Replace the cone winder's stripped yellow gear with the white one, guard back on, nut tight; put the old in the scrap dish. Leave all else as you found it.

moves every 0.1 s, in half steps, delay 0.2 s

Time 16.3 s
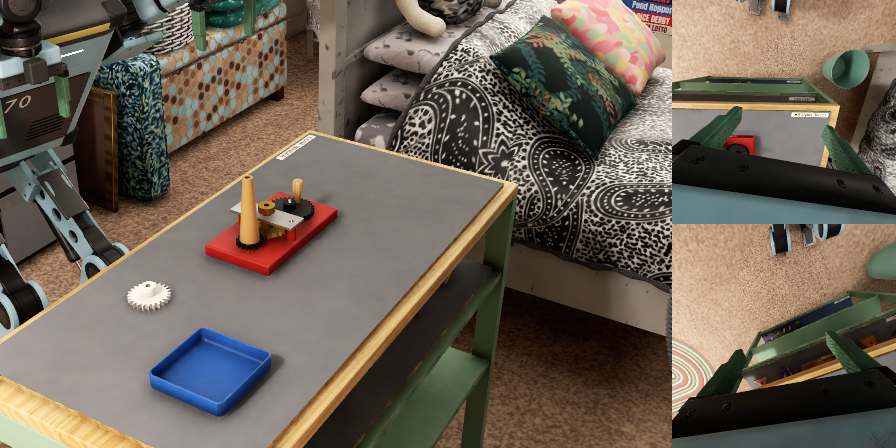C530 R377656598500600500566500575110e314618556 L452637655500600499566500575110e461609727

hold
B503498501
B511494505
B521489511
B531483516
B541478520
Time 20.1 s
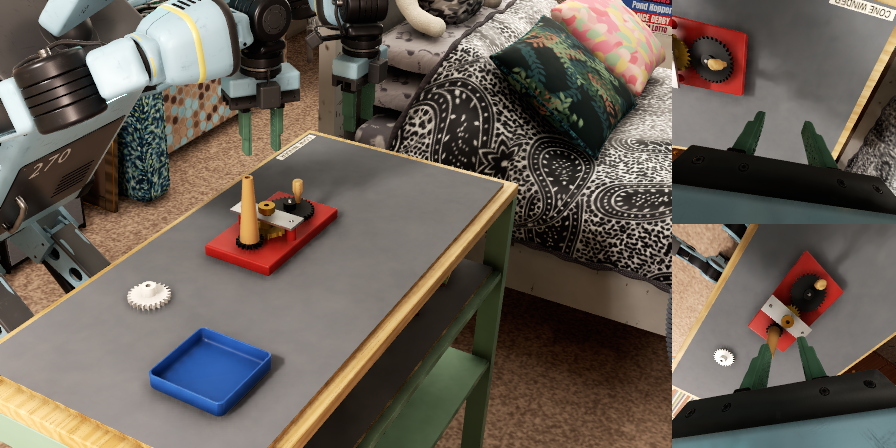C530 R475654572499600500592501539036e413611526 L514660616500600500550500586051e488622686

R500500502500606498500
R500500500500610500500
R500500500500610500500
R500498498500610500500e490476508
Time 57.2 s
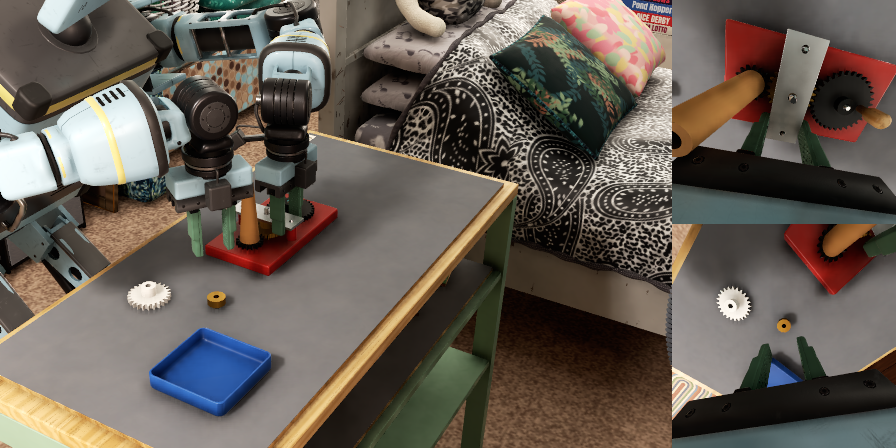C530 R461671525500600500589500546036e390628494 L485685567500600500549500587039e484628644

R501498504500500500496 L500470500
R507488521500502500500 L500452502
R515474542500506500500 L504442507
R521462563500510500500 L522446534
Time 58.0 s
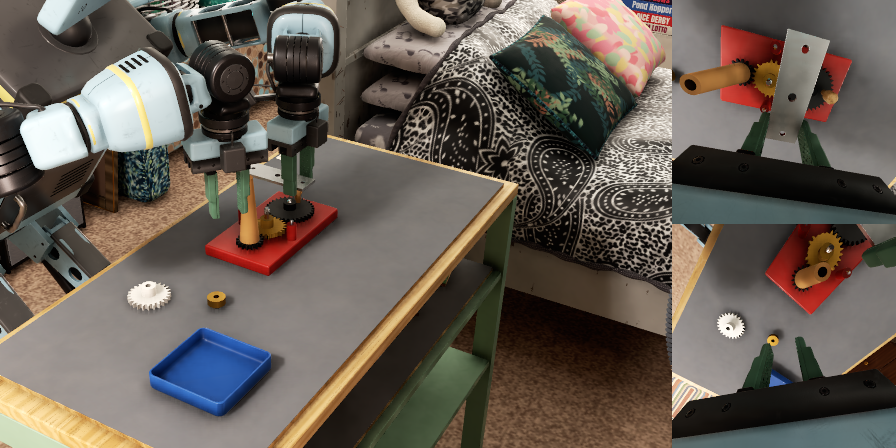C530 R466661541500600500592500539032e398623502 L490670576500600500549500587039e485622651

R529456588502514500500 L548502584e511506580
R530466592502514500500 L548500584
R529486588500512500500 L546500584
R521532563500512500500 L546500580
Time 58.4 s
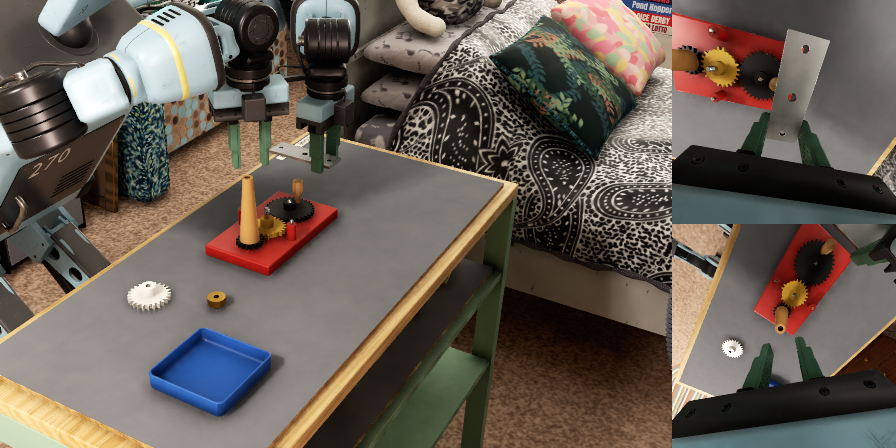C530 R472651560500600500596500529032e408615516 L501670595500600500549500587039e488622669

R511574534500512500500 L542500573
R504594511500512500500 L532500555
R500592502500512500500 L522500536e494498532
R500572498502508498500 L510500520
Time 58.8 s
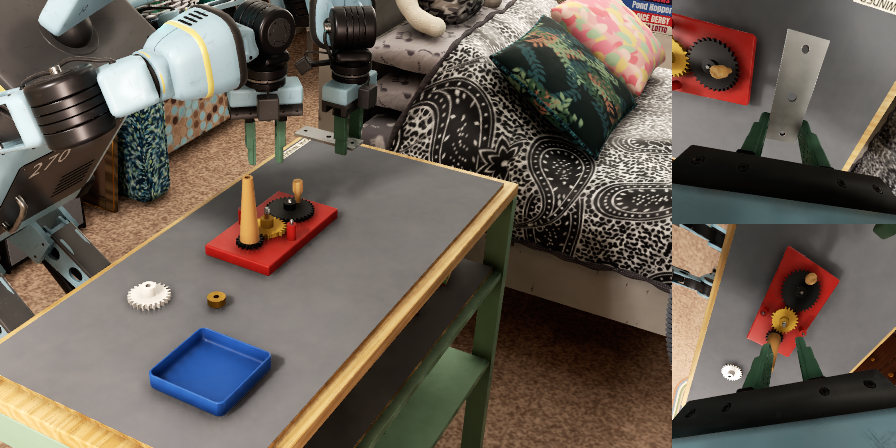C530 R476661573499600500598501520032e415617526 L510670613500600500549500587039e489625684

R500550498502504498500
R498526500500502500500
hold
R500500500
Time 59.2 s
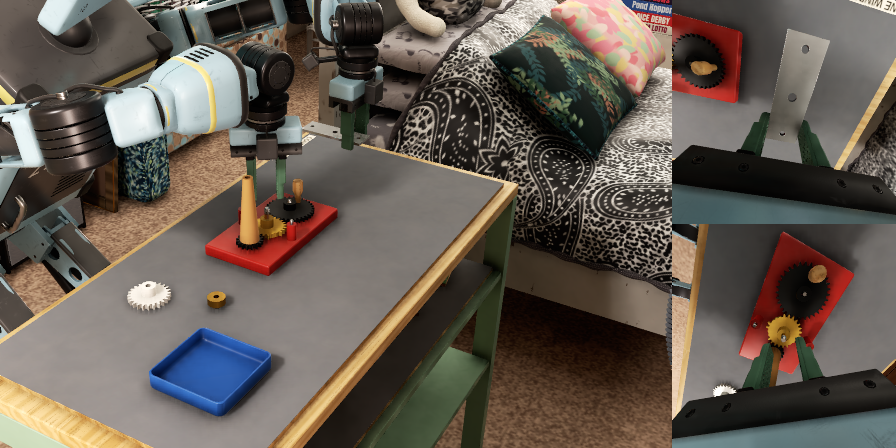C530 R476675573500600500599500515032e416625522 L512670616500600500549500587039e488625688

hold
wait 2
R500524500
R500546500
R500550498e501518494
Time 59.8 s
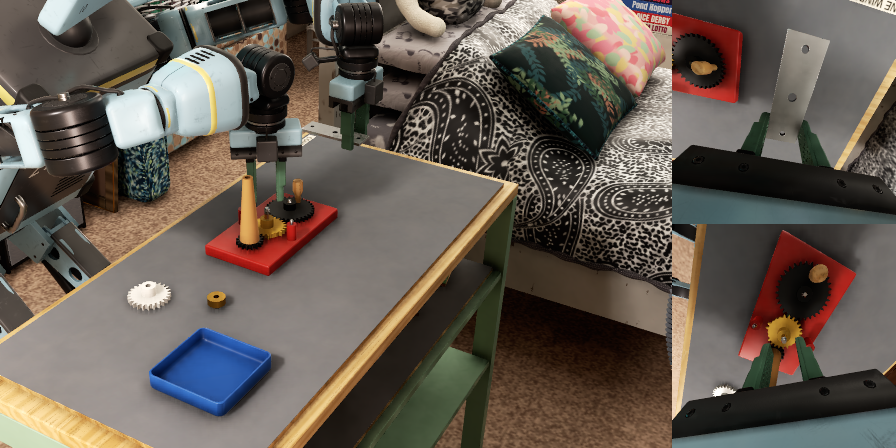C530 R476675573500600500599500515032e417625522 L512670616500600500549500587039e488625688

R500540500
R498524500 L500498500
hold
hold
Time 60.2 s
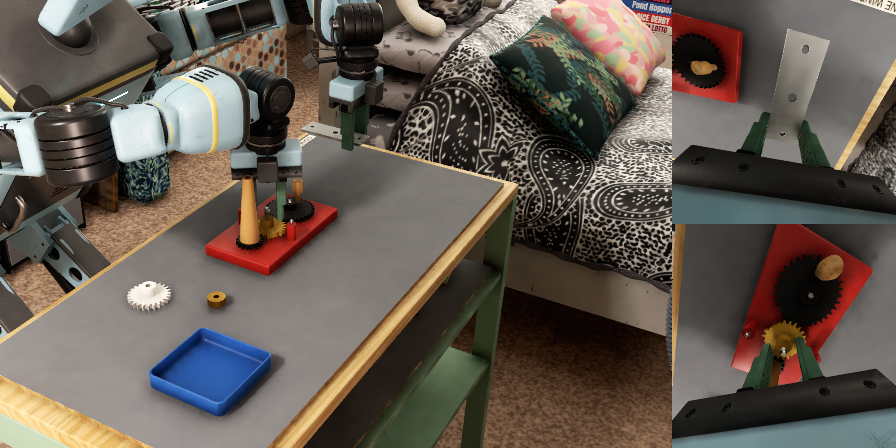C530 R476685572500600500599500515032e417629521 L512670616500600500549500587039e488625688

R500498500500500500468
hold
hold
hold
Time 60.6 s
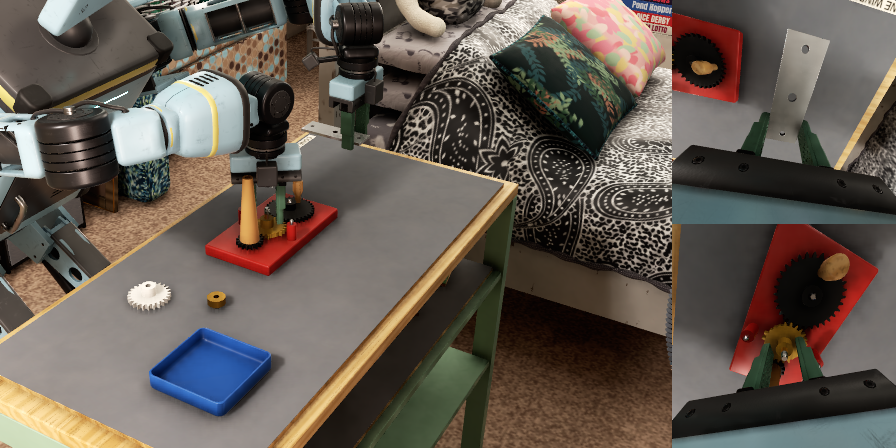C530 R476686572500600500599500515028e417630521 L512670616500600500549500587039e488625688

hold
hold
R500486500
R500470500
R500458500
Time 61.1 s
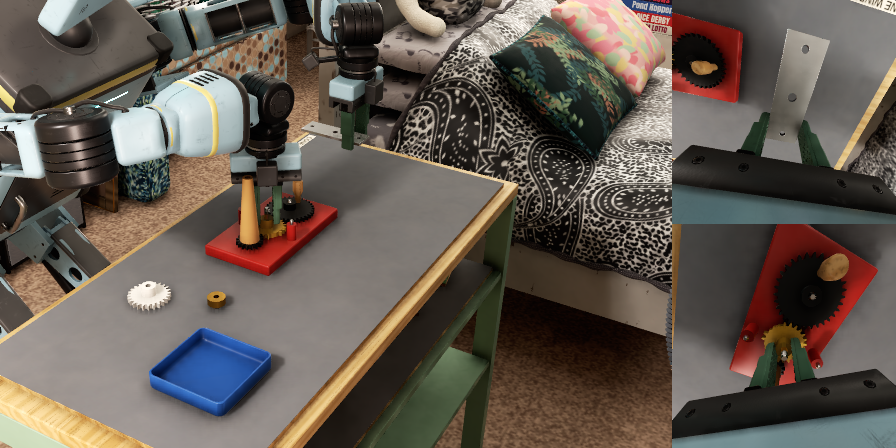C530 R476686572500600500599500515020e417629521 L512670616500600500549500587039e488625688

R500452500
R500434500
R500414500
R500400500
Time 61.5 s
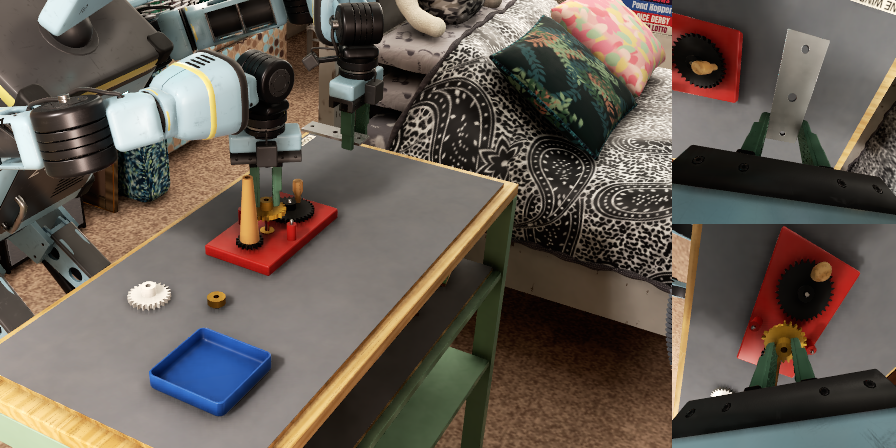C530 R476676572500600500599500515020e416626522 L512670616500600500549500587039e488625688

R501396494
R495408468
R492426440
R486460415e465482460
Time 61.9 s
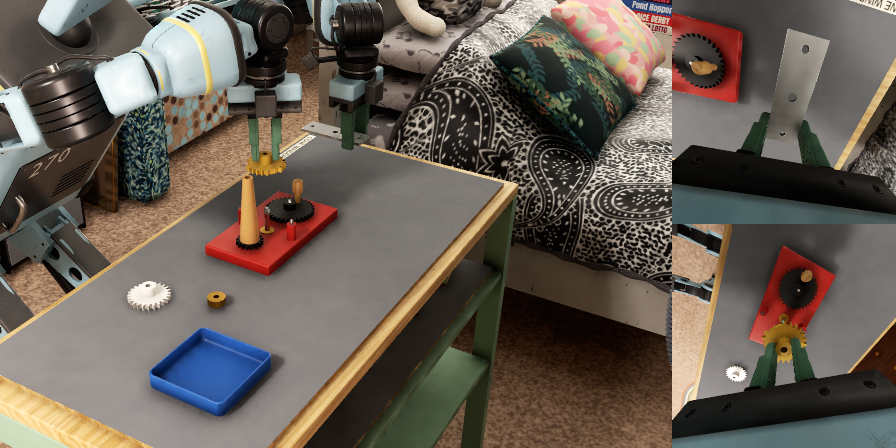C530 R476654571500600500599500515020e415616526 L512670616500600500549500587039e488625688

R483494401e460496445
R484518397
R485530399
R486540403
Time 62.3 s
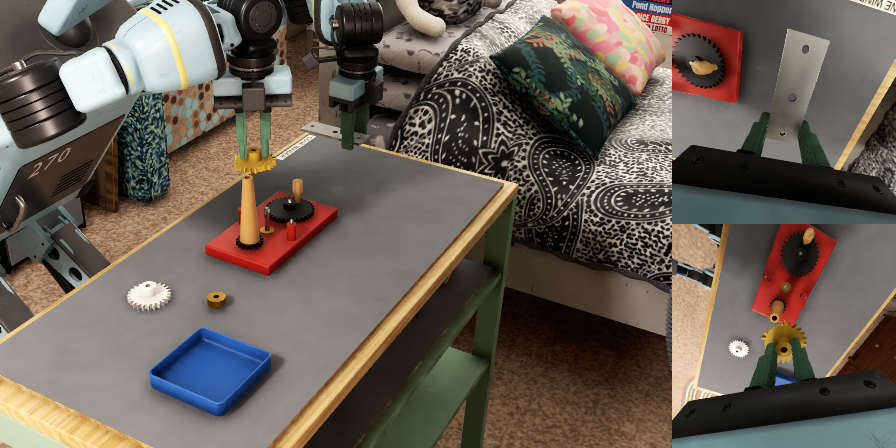C530 R473647552500600500599500515020e408612518 L512670616500600500549500587039e488625688

R484544405
R484548405
R484548405
R486548407
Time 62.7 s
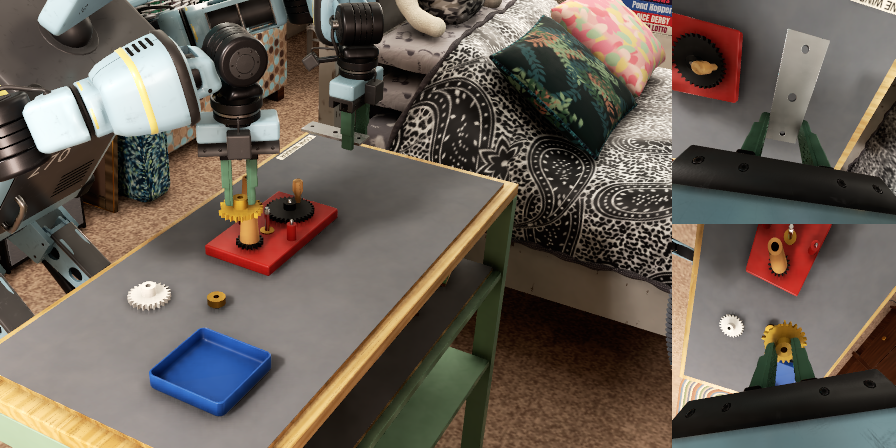C530 R469656530500600500599500515020e399619505 L512670616500600500549500587039e488625688

R486548407
R486550407e468522472
R484550407
R485546409
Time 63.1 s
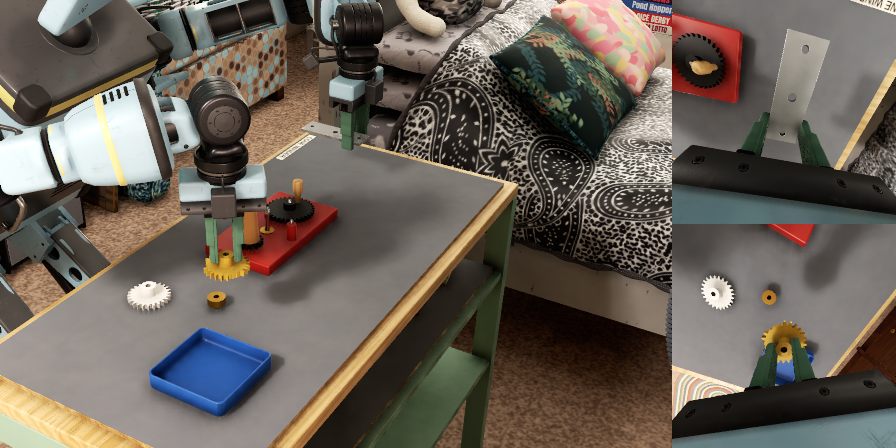C530 R466667509500600500599500515020e392626496 L512670616500600500549500587039e488625688

R488544415
R490534433
R492524455
R497510478
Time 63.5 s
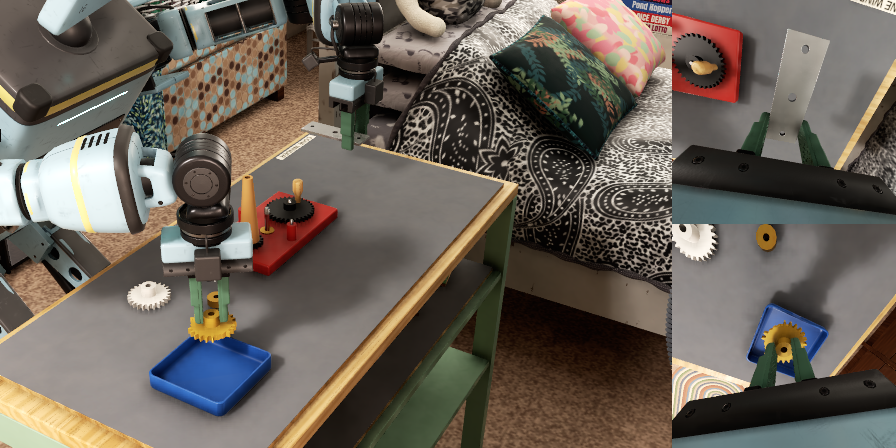C530 R463677490500600500599500515020e386631492 L512670616500600500549500587039e488625688

hold
R500500500
hold
R500502500
R500516500
R500532502
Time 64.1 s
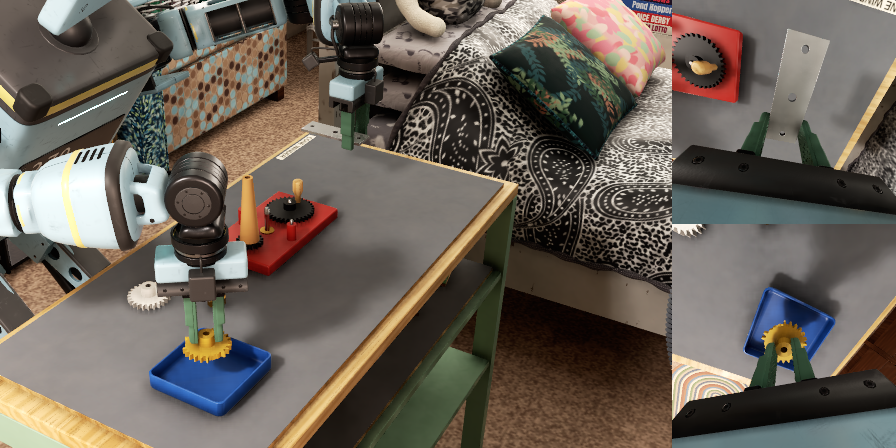C530 R462680485500600500599500515020e385633491 L512670616500600500549500587039e488625688

R500540500
R500538500
R498532500
R500522500
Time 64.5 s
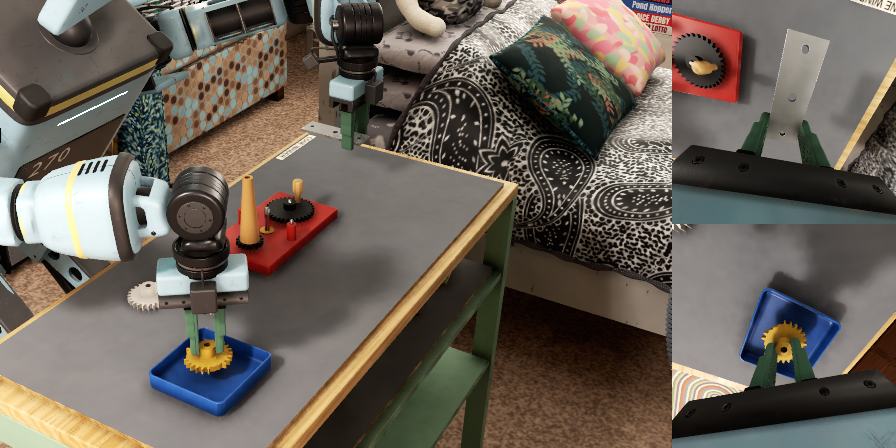C530 R463685485500600500599500515020e385636490 L512670616500600500549500587039e488625688

R500512500
hold
hold
R500502500500500500511
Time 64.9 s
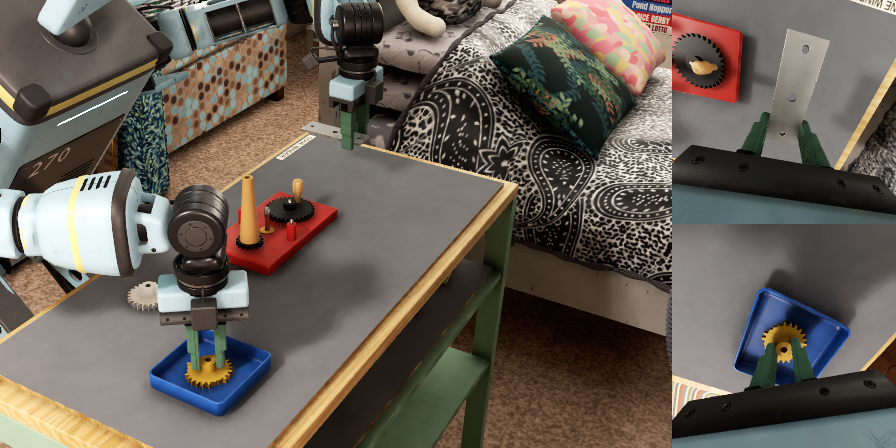C530 R462691485500600500599500515020e385638490 L512670616500600500549500587039e488625688

hold
hold
hold
R498484502
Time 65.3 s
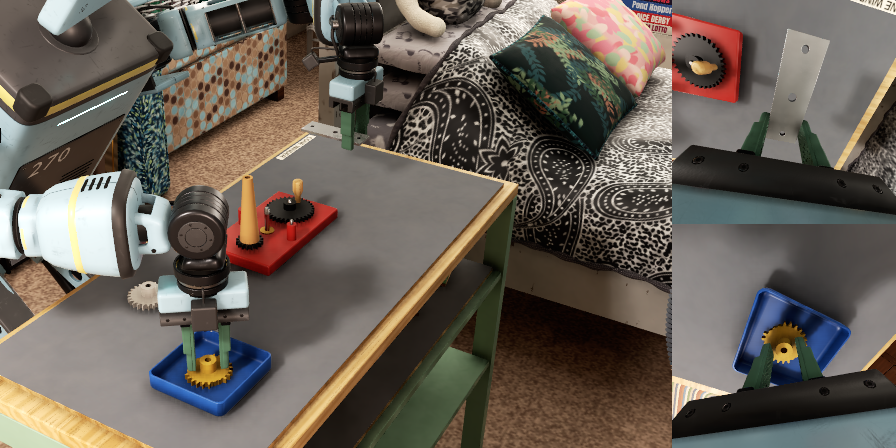C530 R462691485500600500599500515031e385638490 L512670616500600500549500587039e488625688

R497458505500502500500
R487444523500506500500
R467450556500512500500
R449466578500514500500e456478485
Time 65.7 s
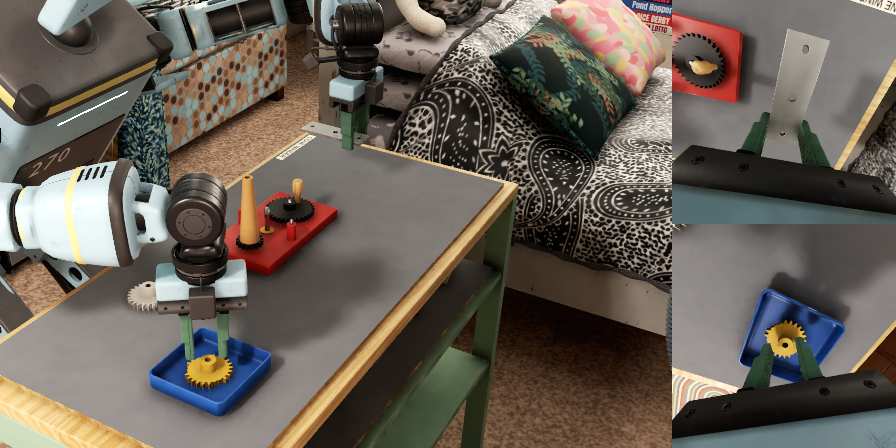C530 R462685486500600500599500513031e384637490 L512670616500600500549500587039e488625688

R443480588502514500500e456484485
R440494592502516502500e461488488
R440504594500516502500
R442506594500514502503
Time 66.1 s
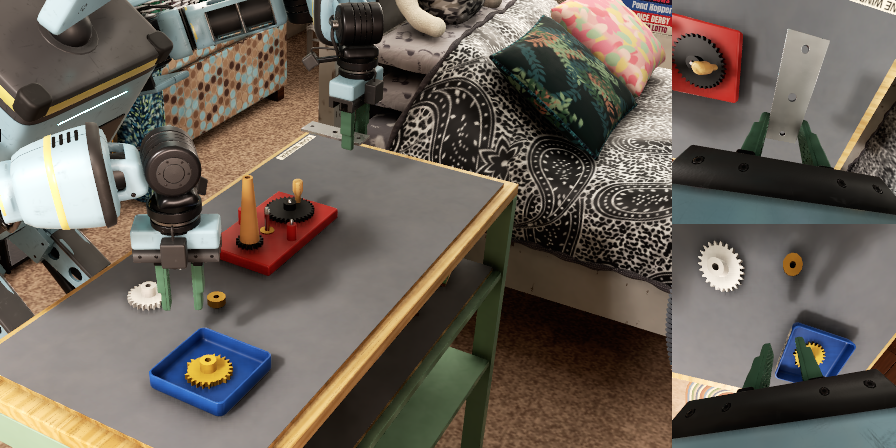C530 R451678504501600500600499503031e376632487 L512670616500600500549500587039e488625688

R444508592502514502500
R451508578502512500500
R463508557502510500500
R479506535
